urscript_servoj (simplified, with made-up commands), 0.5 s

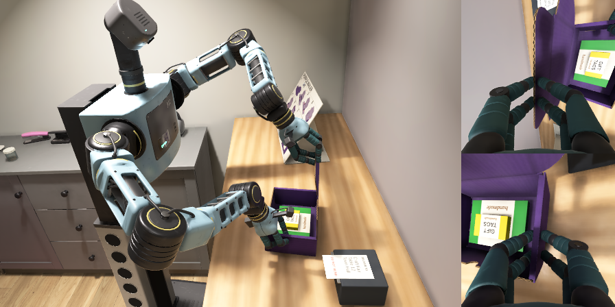R joints 77 50 -105 118 -130 53 -10, 459 -110 908, 37 25 -90, 7 -97 -24, 4, tips 19 -10 131, 19 10 130, -19 10 130, -19 -10 130. L joints 117 17 -112 100 -104 67 -94, 554 10 1119, 59 -1 -81, -81 2 -59, 0, tips 18 6 130, 19 -9 130, -19 -9 131, -19 5 130. Torso joints 772. Base. Camera 526 -848 1643, -21 84 -51, 98 19 -9
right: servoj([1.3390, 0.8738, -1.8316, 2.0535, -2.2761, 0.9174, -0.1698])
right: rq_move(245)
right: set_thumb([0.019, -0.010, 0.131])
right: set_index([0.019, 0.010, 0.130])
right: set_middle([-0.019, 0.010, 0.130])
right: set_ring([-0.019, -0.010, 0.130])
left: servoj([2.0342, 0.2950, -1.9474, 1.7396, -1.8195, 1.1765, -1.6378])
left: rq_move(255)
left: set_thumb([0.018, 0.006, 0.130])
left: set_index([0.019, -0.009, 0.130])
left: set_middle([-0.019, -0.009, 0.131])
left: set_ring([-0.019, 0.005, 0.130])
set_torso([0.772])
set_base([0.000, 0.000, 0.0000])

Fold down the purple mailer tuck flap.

right: servoj([1.3422, 0.8920, -1.8362, 2.0716, -2.2700, 0.9104, -0.1935])
right: rq_move(255)
right: set_thumb([0.019, 0.004, 0.124])
right: set_index([0.019, -0.012, 0.119])
right: set_middle([-0.019, -0.011, 0.118])
right: set_ring([-0.019, 0.011, 0.119])
left: servoj([2.0193, 0.1985, -2.1375, 2.1118, -2.4403, 1.3852, -0.9707])
left: set_thumb([0.018, -0.006, 0.124])
left: set_index([0.019, 0.014, 0.117])
left: set_middle([-0.019, 0.014, 0.117])
left: set_ring([-0.019, -0.012, 0.120])
set_base([0.000, 0.000, 0.0001])
